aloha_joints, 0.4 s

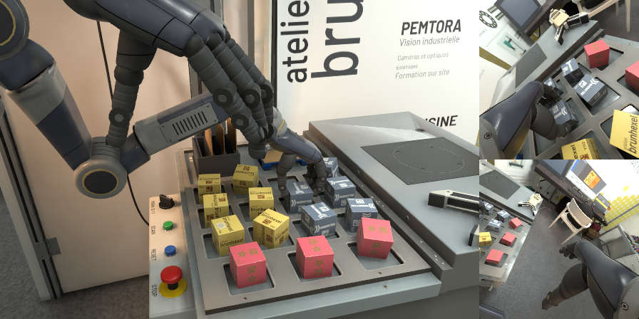R joints -83 78 47 113 -80 -100 -20, 398 -24 1040, 0 0 -100, 100 0 0, 96, tips 15 -12 123, 21 106 124, 4 106 125, -13 107 122, -28 104 102. L joints 43 27 -29 87 15 -74 -2, 547 355 756, 0 0 -100, -99 -16 0, 46, tips 15 -16 125, 21 -77 125, 4 -76 125, -13 -75 122, -28 -78 110. Torso joints 494. Base. Camera 458 -308 1157, -5 89 -44, 100 4 -2
[0.751, 0.473, -0.511, 1.525, 0.264, -1.290, -0.039, 0.48, 0.015, -0.016, 0.125, 0.021, -0.077, 0.125, 0.004, -0.076, 0.125, -0.013, -0.075, 0.122, -0.028, -0.078, 0.110, -1.447, 1.367, 0.816, 1.978, -1.388, -1.748, -0.354, 1.00, 0.015, -0.012, 0.123, 0.021, 0.106, 0.124, 0.004, 0.106, 0.125, -0.013, 0.107, 0.122, -0.028, 0.104, 0.102, 0.494, 0.000, 0.000, 0.000]

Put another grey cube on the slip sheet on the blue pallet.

[0.781, 0.556, -0.472, 1.525, 0.324, -1.372, -0.086, 0.29, 0.016, -0.038, 0.120, 0.021, -0.064, 0.124, 0.004, -0.069, 0.124, -0.012, -0.071, 0.121, -0.028, -0.073, 0.110, -1.447, 1.367, 0.816, 1.977, -1.389, -1.748, -0.353, 1.00, 0.015, -0.012, 0.123, 0.021, 0.106, 0.124, 0.004, 0.106, 0.125, -0.013, 0.107, 0.122, -0.028, 0.104, 0.102, 0.494, 0.000, 0.000, 0.000]
